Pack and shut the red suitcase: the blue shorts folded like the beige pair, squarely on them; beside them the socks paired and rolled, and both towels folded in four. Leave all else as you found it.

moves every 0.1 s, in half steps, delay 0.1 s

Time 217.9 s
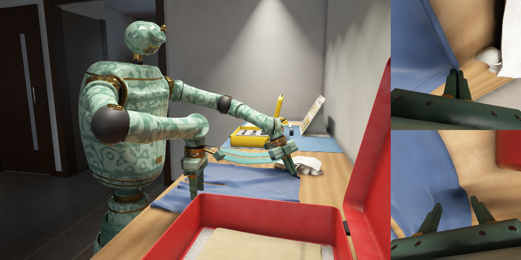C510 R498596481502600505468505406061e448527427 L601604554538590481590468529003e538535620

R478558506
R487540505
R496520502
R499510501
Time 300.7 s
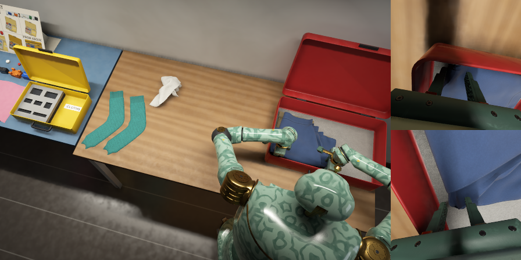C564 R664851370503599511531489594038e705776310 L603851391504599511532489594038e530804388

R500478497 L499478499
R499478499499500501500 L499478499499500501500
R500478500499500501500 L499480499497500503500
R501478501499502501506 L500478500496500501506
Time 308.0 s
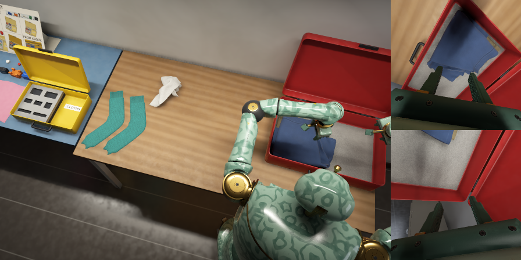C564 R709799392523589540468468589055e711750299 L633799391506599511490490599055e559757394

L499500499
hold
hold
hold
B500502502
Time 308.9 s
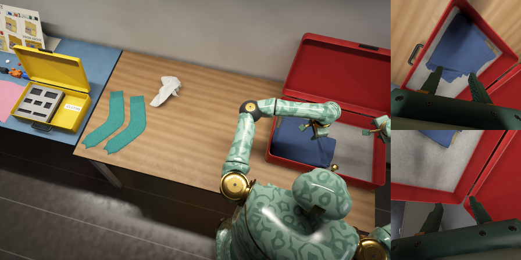C564 R703800396522588541464468588055e707750303 L627799393505599511487489599055e553757395

B492543544
B490548549
B489553554
R497496497 B489556558
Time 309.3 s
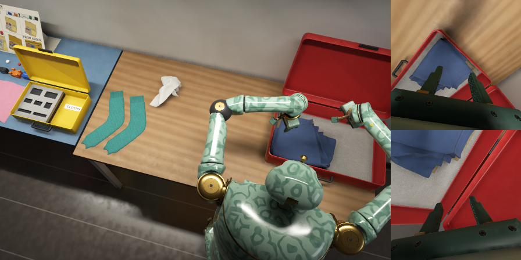C564 R669799415517588544453468582055e685750324 L594799403504599512474490596055e521757395

B488558559
B488557559
B489556557
B490553553
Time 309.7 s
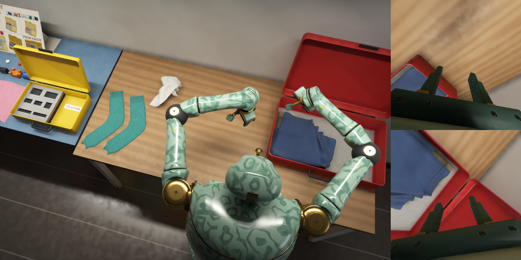C564 R618799435509588546439469573055e651750347 L547799410502599512458490590055e476757389

B491548548
B492541543
B493533535
B495525526
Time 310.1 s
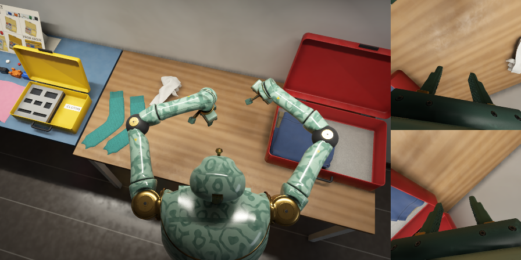C564 R574799444503588547429469563055e619750362 L507799409501599512445490583055e440757378

B498516516
B499507507
B501504504
B504506507
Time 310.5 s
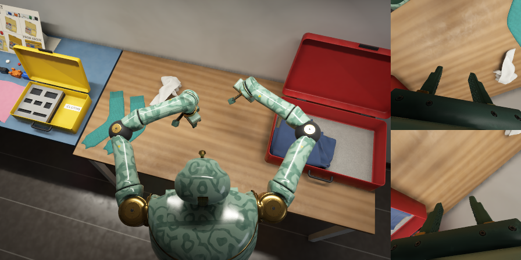C564 R557799446500588547426469559055e607750367 L493799407500599513441490580055e428757373

B507510512
B509514517
B512519522
B514523527
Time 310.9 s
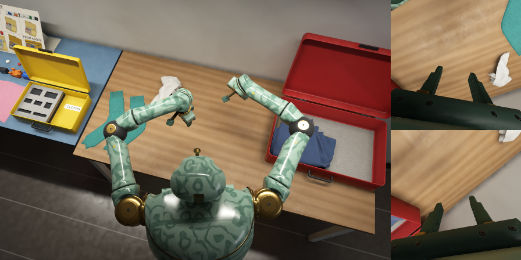C564 R548799450498588547424468557055e600750373 L484799409499599513438490578055e420757372

B516526531
B517529535
B519532537
B520534540
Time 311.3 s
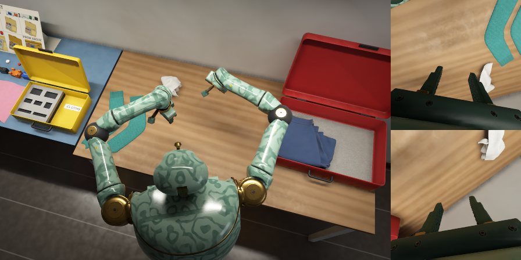C564 R521799459494588547419468549055e580750387 L462799412498599512431490572055e401757370

B521536542
B522537544
B522538544
B522538544
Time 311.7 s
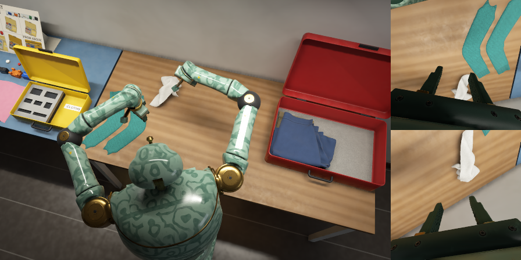C564 R483799467488588546413468539055e550750403 L430799413497599512423490563055e375757364

B521537543
B521535542
B520534540
B518531537
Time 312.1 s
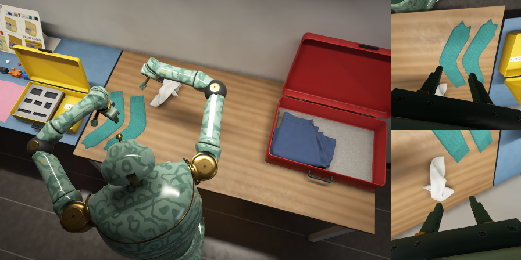C564 R442799471483588544409469527055e517750416 L397799410495599511415490552055e348757355

B517528534
B516526530
B513522525
B511518521
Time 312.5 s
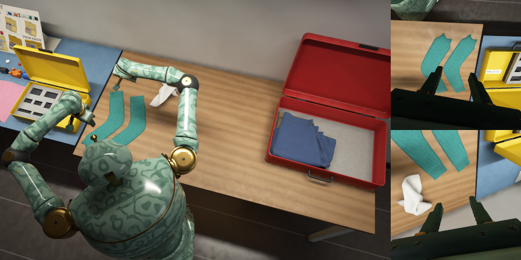C564 R410799470478588542407469518055e490750423 L371799405494599511410490543055e329757345

B508514517
B505509511
B503504505
hold
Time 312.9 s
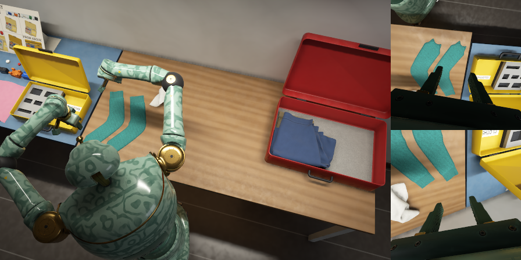C564 R394799468476588540406469513055e477750425 L358799401494599511408490539055e319757339

hold
hold
hold
hold
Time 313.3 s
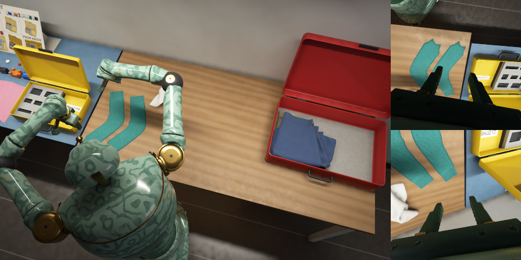C564 R394799468476588540406468513055e476750425 L358799401493599511408490539055e319757339

hold
R501500499 L501500499
R500510500e500510503 L500510500e497494500
R500528500e498526507 L500528500e494496500
R499544501499500499500e500538511 L499544501499500499500e493506501
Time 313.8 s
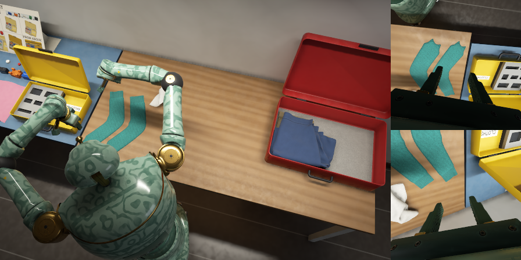C564 R394800468476588541406468513055e476751426 L358800401493599511408490539055e319757339

R499552501e500542511 L499550501e491516503
R500544500e503538511 L500542500e491520505
R500536497e503538511 L501536499e491522505
R500532497e503536511 L500534497e491522505
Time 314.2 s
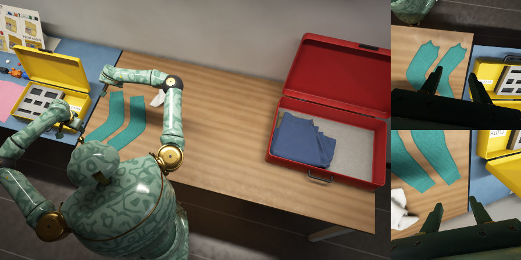C564 R393811469476589540406469513055e476760428 L358810402494599510408490539055e317760339

R500532500e503536511 L499532499e493522507
R501536499e503538511 L499536499e493522507
R501532499e504534510 L501532499e493520507
R501530499e504532510 L503530497e494518508
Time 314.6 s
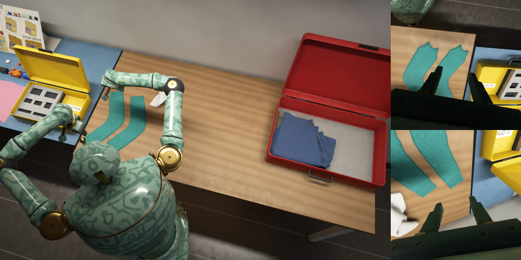C564 R393818468477589540406469513055e477768430 L358818402494599510408490538055e315765341

R501528499e505536511 L502530496e493516507
R500520497e505534511 L501522499e494512505
R502506496501500501500 L501506499501500501500e499500501
Le501494499
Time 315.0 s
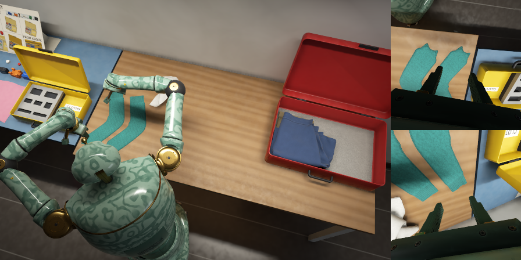C564 R394825468476589540406469513055e478775433 L358825402494599510408490538055e314768342

hold
hold
R499504501
R497504503499500499497 L499504501500500500497
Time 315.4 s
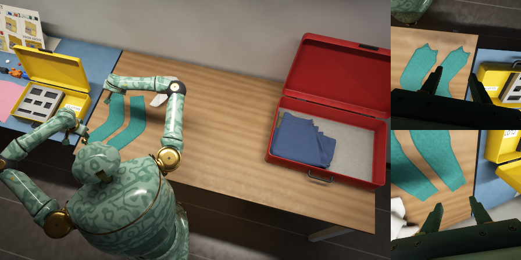C564 R394824468476588541406468513055e478775433 L358824401493599511408489538055e314767342

R490518510500496494500 L496518504500500497500
R480538519502494487497 L490538510502500496497
R471550527502492484500 L485550517502498493500
R471550527503492486497 L485550517502498493500
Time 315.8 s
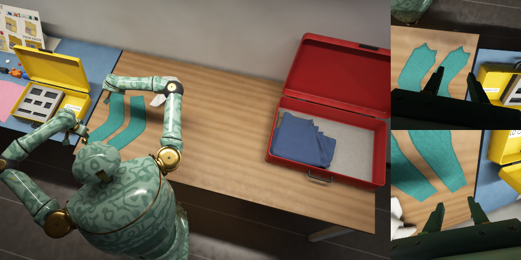C564 R391828470479589540404473511049e474776433 L357828403495599511408491538049e313771342

R474548528503494486500 L487546515503498494500
R474548528503494486497 L487546515503498494494
R471546527502492487500 L485548514504500493500
R472548526502492487500 L487548515504500493500
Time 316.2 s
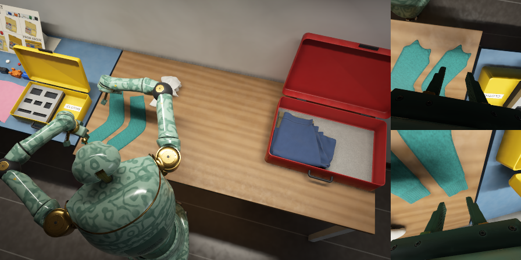C564 R385839476487590541402483505043e461781434 L354839406499599512407495537043e310780342

R474546528503492486500 L487548515503498494500
R472546529503492486494 L487548515503498494495
R472548529503492486500 L487548515503498494500
R474544525503494486500 L488544514503498494500
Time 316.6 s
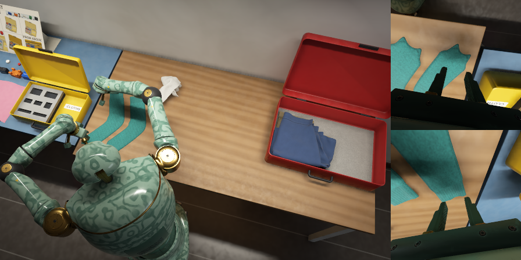C564 R379850483494591541400494499037e448787431 L351850410504599514407498536038e309789342

R484526515503496492500 L491526508
hold
hold
hold
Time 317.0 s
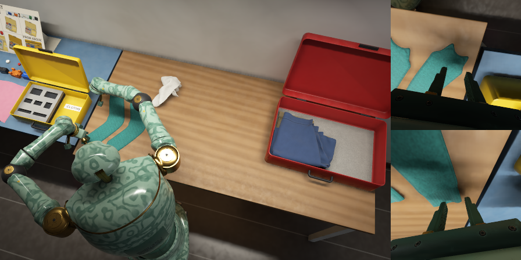C564 R375856486499591541400500496037e438792428 L348856412506599515406500535038e309794342

L501500499
hold
R499500499
R497500500
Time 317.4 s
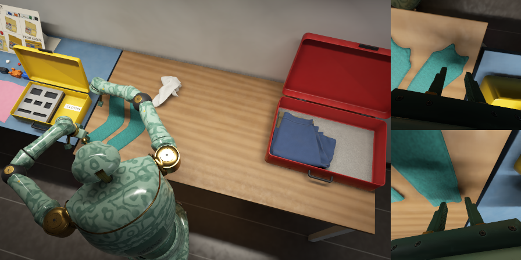C564 R375856486499591542400500496037e438792428 L349856412506599516406500535038e309794342

hold
hold
hold
R503508500 L500508500
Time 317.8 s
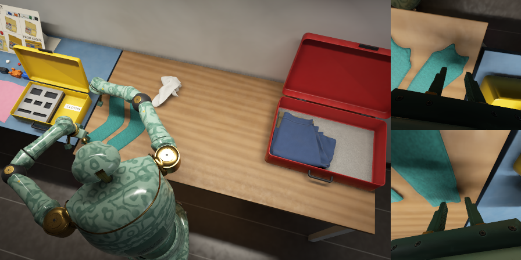C564 R375856486499591542400500496037e437793427 L349856412506599516406500535038e309794342

R504518499 L500518500
R506522500 L500524500
R506520500 L500524500
R506520500 L500524500
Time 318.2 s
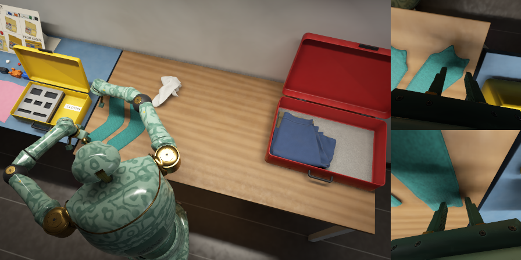C564 R376860486499591542400500496037e438794427 L349860412506599515406500535038e309796342

R504520499 L500520500
R504512499 L500512500
hold
hold
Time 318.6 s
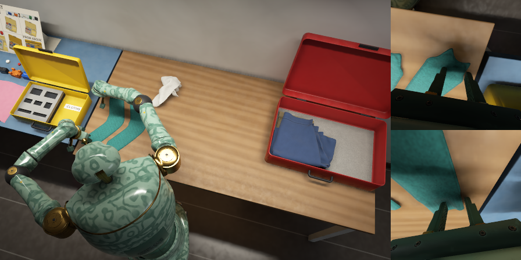C564 R376862486499590543400500496037e438796427 L349864412506599516406500535038e309799342

L500502500
L500504500
L500506500
R503512500497500500497 L500506500500500500496
R504512499 L501508501
R504512499499500501496 L503508500500500500496
R504512499
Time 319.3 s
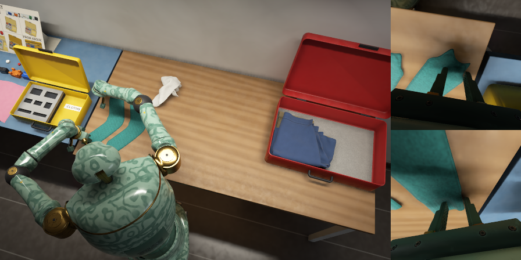C564 R377862486499591542400501496030e438796428 L349864412506599516407500536030e309799342

R503512500497500500497 L501508499500500500497
R506512500 L504508499
R504512499500500500496 L503508500500500500496
R506512500 L504508499
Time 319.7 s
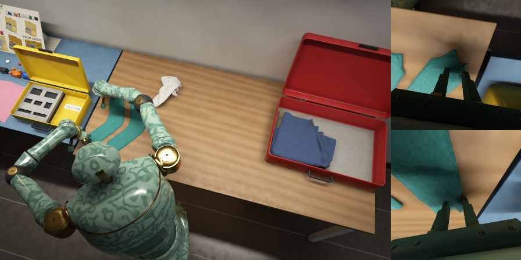C564 R377862486499591542400501496023e439796428 L350864412507598516407501536023e309799342

R503512500499502501496 L501508499499500501496
R504512499 L503508497
R503512500497500500497 L501508499500500500496
R506512500 L503508497
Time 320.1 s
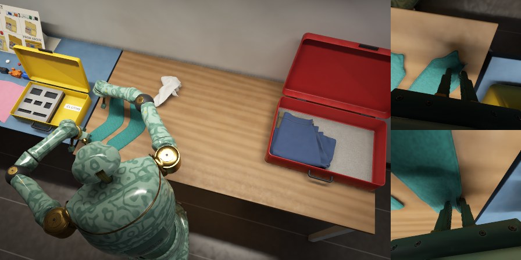C564 R378862486499590543400500497016e440795428 L350864411506599516407500536015e309799342

R503512500497500500496 L501508499500500500497
R506512500 L504508499
R503512500500500500497 L501508499499500501497
R504512499 L503508497
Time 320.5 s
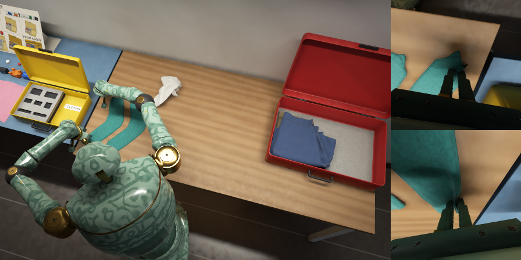C564 R379862486499591542400500496007e440795429 L351864411507598516407500536008e309799342

R503512500497500500497 L501508499500500500497
R504512499497500500500 L501508499
R504512499 L501508499
R506512500 L504508499
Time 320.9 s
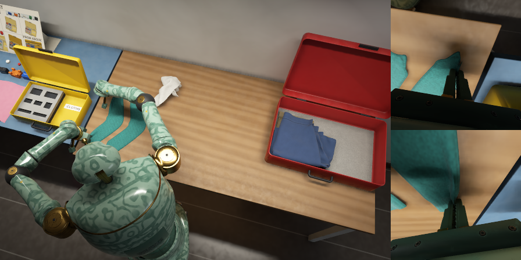C564 R379862486499591542400500496003e441795429 L351864411506598516407500536004e309799342

hold
R506512500499500499490 L503508497499500501490
hold
hold
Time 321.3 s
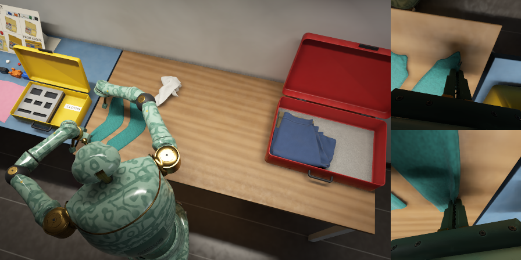C564 R379862486498590543400500496003e441795429 L351864411506598516406500535004e309799342

L501508499499500499500
hold
hold
R513490496 L510488496
R521470494 L520466492
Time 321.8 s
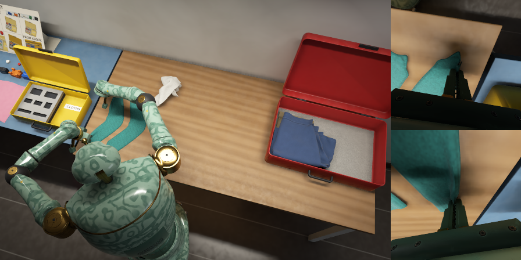C564 R379862486498591543400500496003e442795429 L351864411506598516406500535004e309799342

R524452494 L524450491
R524446488 L524448488
R527452488 L526454489
R530458488 L530460488
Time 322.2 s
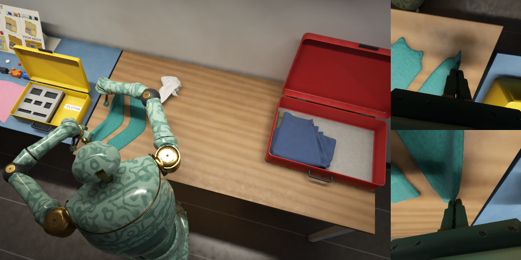C564 R384853485499591542400501496003e449788432 L356855409506598516406500535004e310793343

R533460488 L532460487
R532460487 L532460487
R532460487 L532462487
R530460488 L532462487
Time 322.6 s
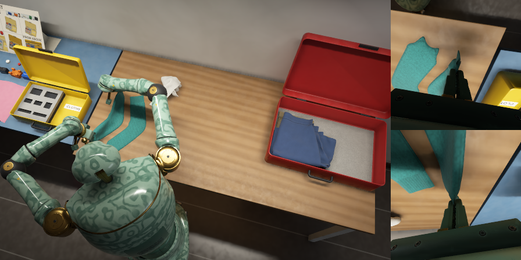C564 R390844482499591542400501496003e457781433 L362846407506598516406500535004e311786344

R532462487 L532460487
R532460487e538482500 L532460487
R532460487 L532460487
R531460490 L532460487
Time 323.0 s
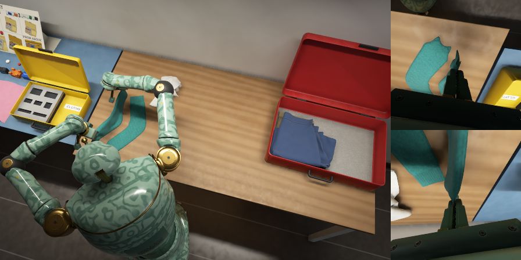C564 R397836480499591542400500496003e466776433 L369838404506598516406500535004e314780346

R531460490 L532460487
R532460487 L530460485
R532460487 L530460485
R533462488 L532464487
